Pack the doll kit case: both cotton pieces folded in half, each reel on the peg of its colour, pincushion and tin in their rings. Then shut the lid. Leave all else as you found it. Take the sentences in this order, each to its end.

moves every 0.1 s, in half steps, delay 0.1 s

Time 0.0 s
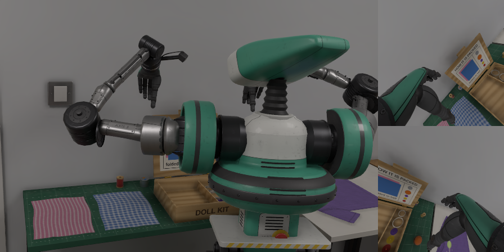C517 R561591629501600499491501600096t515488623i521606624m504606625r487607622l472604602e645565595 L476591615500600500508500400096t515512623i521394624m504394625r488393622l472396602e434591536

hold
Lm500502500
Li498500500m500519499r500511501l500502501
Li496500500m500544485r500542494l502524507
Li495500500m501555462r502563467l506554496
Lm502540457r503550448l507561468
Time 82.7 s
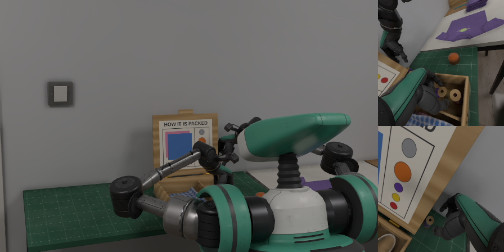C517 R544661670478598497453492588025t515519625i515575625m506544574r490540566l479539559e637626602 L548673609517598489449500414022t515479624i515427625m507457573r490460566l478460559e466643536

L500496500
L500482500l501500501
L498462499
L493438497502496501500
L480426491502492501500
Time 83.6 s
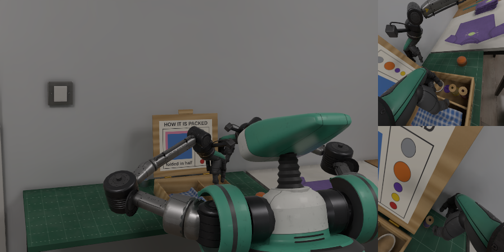C517 R544661670478597497453492588025t515519625i515575625m506544574r490540566l479539559e637626602 L534658605517599496461503408022t515479624i515427625m507457574r490460566l479461560e459637524

L398482473500486504500
L398482473497490505500
L400480474497492505500
L403482475496494505500
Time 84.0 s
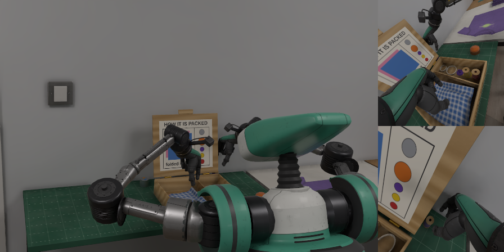C517 R544661670478597497453492588025t515519625i515575625m506544574r490540566l479539559e637626602 L515655600515599498470503405022t515479624i515427625m507457574r490460566l479461560e455637512

L421484481497494503500
L444488488
L470494493499498502500
hold
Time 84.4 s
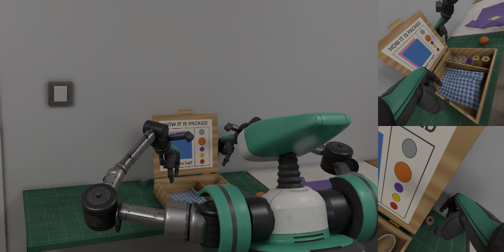C517 R544661670478598497453492588025t515519625i515575625m506544574r490540566l479539559e637626602 L498651596513599497474501403022t515479624i515427625m507457574r490460566l479461560e453636503

hold
hold
hold
R493518497
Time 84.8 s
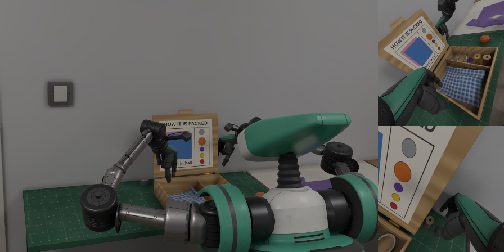C517 R544661670478598497453492588025t515519625i515575625m506544574r490540566l479539559e637626602 L496651596512599497474500403022t515479624i515427625m507457574r490460566l479461560e453636502

R486538496
R485544495
R488538497
R492532498
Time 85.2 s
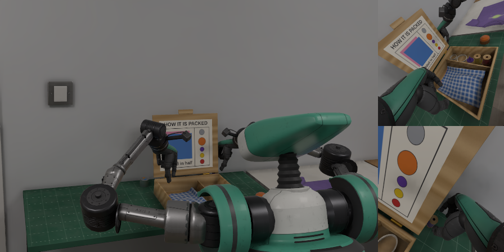C517 R542668669478598497453492588025t515519625i515575625m506544574r490540566l479539559e636629603 L496651596512599497474500403022t515479624i515427625m507457574r490460566l479461560e453636502

R494530499
R496518498
R498506499
hold
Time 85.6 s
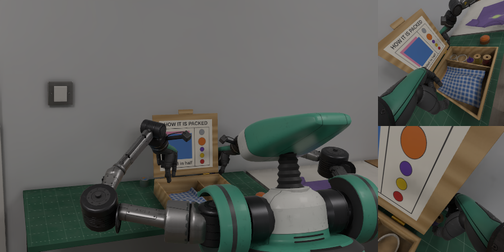C517 R540673669478598497453492588025t515519625i515575625m506544574r490540566l479539559e635631603 L496651596512599497474500403022t515479624i515427625m507457574r490460566l479461560e453636502

hold
Rt500504500i500497500
Rt500506500i500495500
Rt500506500i500495500
Rt500505500i500495500
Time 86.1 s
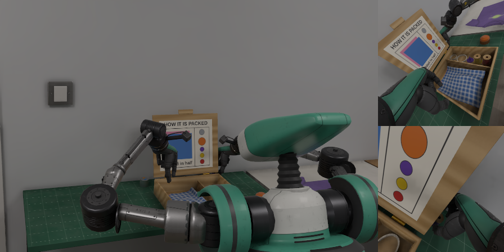C517 R540673669478598497453492588020t515523625i515572625m506544574r490540566l479539559e635631603 L496651596512599497474500403022t515479624i515427625m507457574r490460566l479461560e453636502

Rt500505500i500495500
Rt500505500i500495500
Rt500505500i500494500
Rt500505499i500495499
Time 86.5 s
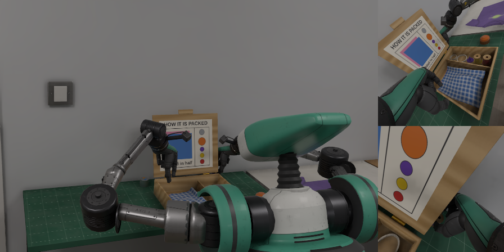C517 R540673669478598497453492588013t515528625i515568626m506544574r490540566l479539559e635631603 L496651596512599497474500403022t515479624i515427625m507457574r490460566l479461560e453636502

Rt500510497i501490497m500500497r500500498l500501498
Rt501514495i502485495r500500497l501500497
R500496500i502486496m500500497l501501497
R503484499t502516495i502486496m500500497r500500497l501501497
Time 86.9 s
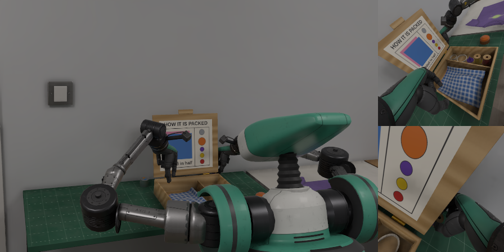C517 R540673669478598497453492588011t515529624i515566625m506544571r490540563l479539557e635631603 L496651596512599497474500403022t515479624i515427625m507457574r490460566l479461560e453636502

R507468499t502516496m500500497r500500497
R518450490502506501500m500500497r500500497l500500498e517472497
R525438479500516500500m500500497r500500497l500500498e531460490
R532448464500526500500
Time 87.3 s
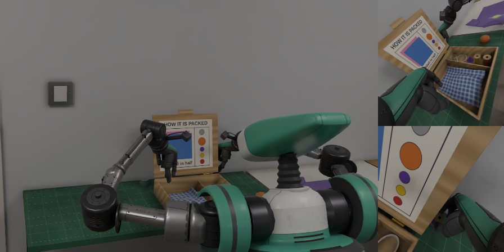C517 R543666668478597499456491589011t515529624i515566625m506544568r490540560l479540554e639626602 L496651596512599497474500403022t515479624i515427625m507457574r490460566l479461560e453636502

R532466453500532500500m500500497r500501497l500501498
R530476448502536501500
R529478447500538500500m500500497
R524480443500538500500m500501498r499501499l500501499
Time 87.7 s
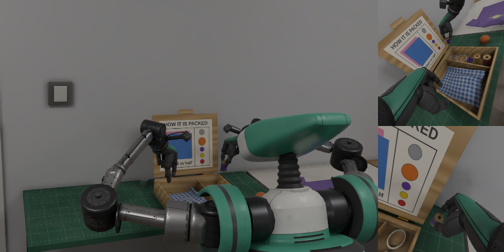C517 R550658658477597505479490597011t515529624i515566625m506544564r490541557l479541552e646620599 L496651596512599497474500403022t515479624i515427625m507457574r490460566l479461560e453636502

R519482440500538500500
R509484433498538499500
R499488429498538499500t503515496r500502499
R490490427498538499500
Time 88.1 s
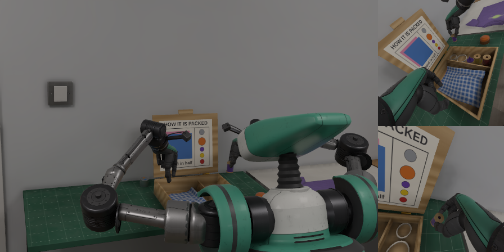C517 R553655647479597511503490599011t515529624i515566625m506545563r490542556l478542551e646616598 L496651596512599497474500403022t515479624i515427625m507457574r490460566l479461560e453636502

R482494424498538499500
R474496418496538498500e435472499
R469498415496538500500e427472495
R466500416496536500500e425460485
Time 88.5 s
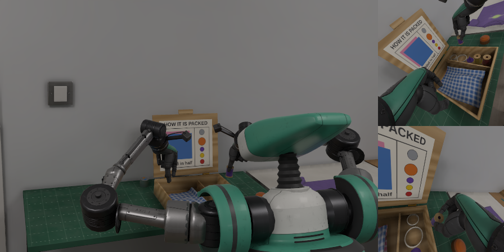C517 R549653630483597516534490594012t516529624i515566625m506545563r490543556l478542551e633609598 L496651596512599497474500403022t515479624i515427625m507457574r490460566l479461560e453636502

R469510424496532498500e427456477
R477518450498522499500e445460477 Le499492497
R488532473498512499500e467478485
R498524490e484490492
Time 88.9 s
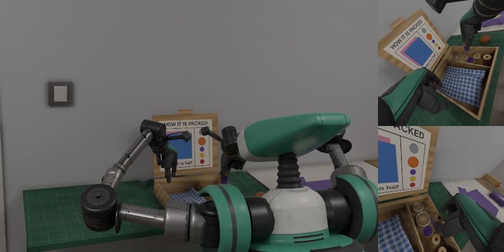C517 R545655617486597518551491586012t516529624i515566625m506545563r490543556l478542551e623603594 L496652596512599497474500403022t515479624i515427625m507457574r490460566l479461560e453636502

hold
R500500500
hold
hold
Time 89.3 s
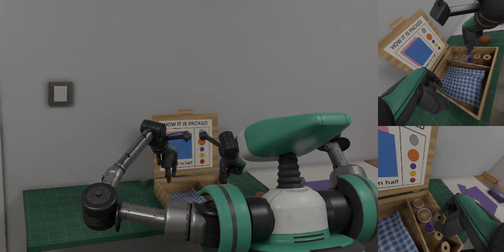C517 R544659616487597518552491585012t516529624i515566625m506545563r490543556l478542551e621602593 L496651596512599497474500403022t515479624i515427625m507457574r490460566l479461560e453635502

hold
R501516503497500501500
R502532505495500502500
R503532503
R502524501497500501500
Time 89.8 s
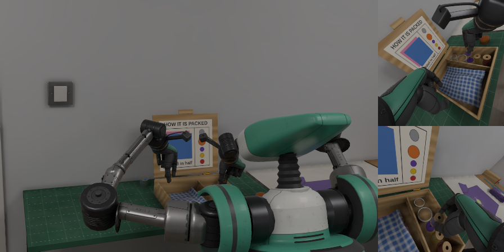C517 R544663617486598516552494585012t516529624i515566625m506545563r490543556l478542551e621604595 L496651596512599497474500403022t515479624i515427625m507457574r490460566l479461560e453635502

R501518498
R501516498
R500518500
R500522500
